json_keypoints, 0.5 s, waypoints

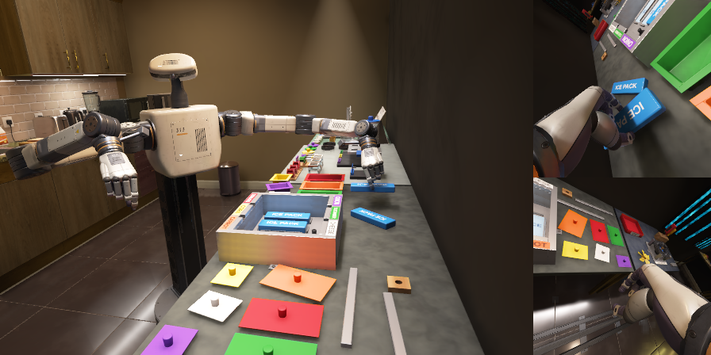R 522 -360 994, 0 0 -100, 100 0 0, 13, tips 15 27 124, 15 67 125, 6 44 74, -10 40 66, -21 39 59. L 634 487 871, 18 10 -98, -61 79 -3, 28, tips 15 -16 124, 15 -75 125, 6 -43 66, -10 -40 59, -21 -39 54. Base. Camera 1424 -557 1282, -79 55 -27, 59 81 -6
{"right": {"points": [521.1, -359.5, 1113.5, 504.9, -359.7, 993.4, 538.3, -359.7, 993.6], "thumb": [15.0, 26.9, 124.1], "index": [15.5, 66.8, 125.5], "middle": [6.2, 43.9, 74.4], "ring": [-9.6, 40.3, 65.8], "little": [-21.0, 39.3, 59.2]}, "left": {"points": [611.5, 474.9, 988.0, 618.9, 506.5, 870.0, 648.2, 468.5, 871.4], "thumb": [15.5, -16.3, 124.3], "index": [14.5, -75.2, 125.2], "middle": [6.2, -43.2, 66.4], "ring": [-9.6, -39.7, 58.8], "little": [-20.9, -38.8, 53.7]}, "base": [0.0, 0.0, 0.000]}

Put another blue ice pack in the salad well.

{"right": {"points": [520.9, -360.0, 1113.1, 504.8, -359.9, 993.1, 538.0, -360.0, 993.2], "thumb": [15.0, 27.0, 124.1], "index": [14.9, 67.3, 125.4], "middle": [6.4, 43.8, 74.1], "ring": [-9.7, 40.4, 65.7], "little": [-20.7, 39.1, 59.2]}, "left": {"points": [612.2, 401.0, 1036.2, 627.6, 421.2, 917.8, 648.0, 395.2, 920.6], "thumb": [15.6, -38.3, 120.3], "index": [17.0, -54.3, 120.7], "middle": [6.2, -44.3, 62.8], "ring": [-10.6, -41.4, 56.8], "little": [-20.9, -39.9, 52.3]}, "base": [0.1, -0.1, 0.000]}
